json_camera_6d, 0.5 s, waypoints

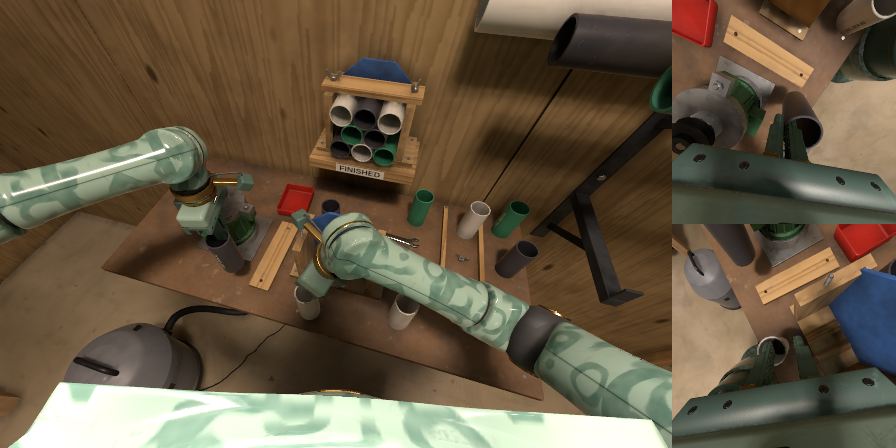R -52 101 558, -37 34 87, 52 -70 49, 28. L -242 17 581, 0 59 81, -2 81 -59, 4. Base. Head 3 54. Camera 663, 0 -59 -81
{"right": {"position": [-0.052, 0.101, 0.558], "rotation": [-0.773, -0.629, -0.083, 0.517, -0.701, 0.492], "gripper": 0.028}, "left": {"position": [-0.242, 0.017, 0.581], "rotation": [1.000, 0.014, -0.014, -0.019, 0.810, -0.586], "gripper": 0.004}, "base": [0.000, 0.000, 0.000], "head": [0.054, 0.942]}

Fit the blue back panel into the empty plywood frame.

{"right": {"position": [-0.052, 0.106, 0.562], "rotation": [-0.770, -0.632, -0.087, 0.519, -0.699, 0.492], "gripper": 0.028}, "left": {"position": [-0.242, 0.018, 0.582], "rotation": [1.000, 0.012, -0.012, -0.017, 0.808, -0.589], "gripper": 0.000}, "base": [0.000, 0.000, 0.000], "head": [0.057, 0.944]}
